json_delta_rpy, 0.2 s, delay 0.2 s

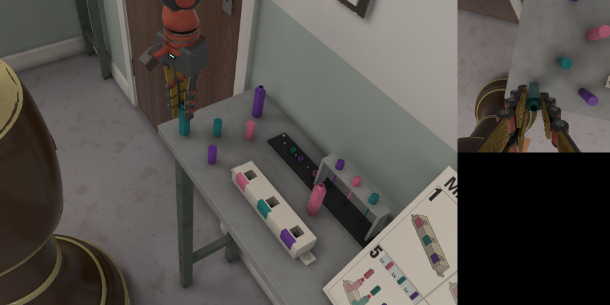R 450 -152 79, 1 0 -100, 21 -98 1, 18. Base. Camera 92 -730 729, 43 50 -76, 81 -59 7

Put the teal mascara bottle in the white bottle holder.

{"arm": {"position": {"x": 3.3, "y": -32.9, "z": 24.3}, "rotation": {"roll": 0.1, "pitch": 0.1, "yaw": -2.4}, "grip": 0.11}}
